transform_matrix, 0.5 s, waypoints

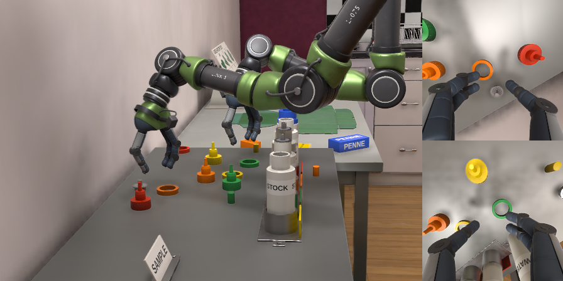R 443 -201 86, -1 -1 -100, -65 -76 2, 45, tips 0 -32 146, 12 31 147, -12 31 147. L 623 43 77, -2 -2 -100, 71 71 -3, 44, tips 0 31 145, 12 -30 146, -12 -30 146. Base. Camera 273 1463 483, 15 -96 -23, -99 -14 -3
right matrix: 0.761 -0.649 -0.007 0.443 -0.649 -0.761 -0.015 -0.201 0.004 0.016 -1.000 0.086; gripper: 0.045; thumb: 0.000 -0.032 0.146; index: 0.012 0.031 0.147; middle: -0.012 0.031 0.147
left matrix: -0.707 0.706 -0.023 0.623 0.707 0.707 -0.021 0.043 0.002 -0.031 -1.000 0.077; gripper: 0.044; thumb: 0.000 0.031 0.145; index: 0.012 -0.030 0.146; middle: -0.012 -0.030 0.146
base: 0.000 0.000 0.000

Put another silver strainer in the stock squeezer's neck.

right matrix: 0.761 -0.648 -0.007 0.442 -0.649 -0.761 -0.015 -0.202 0.004 0.016 -1.000 0.086
left matrix: -0.821 0.571 -0.013 0.675 0.571 0.821 -0.017 0.013 0.001 -0.021 -1.000 0.051; thumb: 0.000 0.031 0.146
